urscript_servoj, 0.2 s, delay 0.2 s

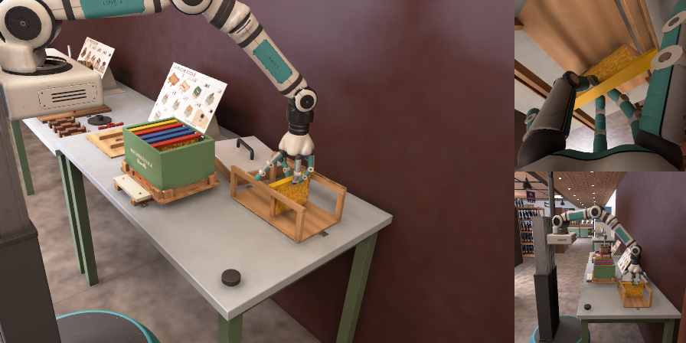R joints 26 72 64 0 44 65, 652 -288 131, -1 0 -100, -1 -100 0, 24, tips 0 -19 147, 112 -37 130, 12 16 147, -12 17 147, -113 -37 129. Torso joints 886. Base. Camera -189 -1037 718, 60 65 -46, 75 -65 6
servoj([0.4531, 1.2536, 1.1169, -0.0035, 0.7743, 1.1276])
rq_move(216)
set_thumb([0.000, -0.019, 0.147])
set_index([0.112, -0.037, 0.130])
set_middle([0.012, 0.016, 0.147])
set_ring([-0.012, 0.017, 0.147])
set_little([-0.113, -0.037, 0.129])
set_torso([0.886])
set_base([0.000, 0.000, 0.0000])

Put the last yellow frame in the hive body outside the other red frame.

servoj([0.4531, 1.2523, 1.1174, -0.0035, 0.7749, 1.1276])
rq_move(246)
set_thumb([0.000, -0.013, 0.145])
set_index([0.111, -0.036, 0.131])
set_middle([0.009, 0.012, 0.145])
set_ring([-0.010, 0.013, 0.146])
set_little([-0.111, -0.036, 0.131])
set_base([0.000, 0.000, -0.0002])
